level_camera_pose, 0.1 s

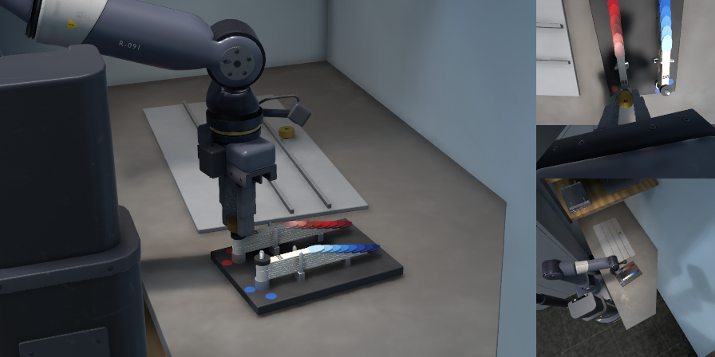R -45 547 1014, 0 100 0, 58 0 -82, 25. Base. Camera 1402, 0 43 90, 100 1 0
R489637504500600500558500418025 B500500500

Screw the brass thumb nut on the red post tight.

R489636503500600500514500401019
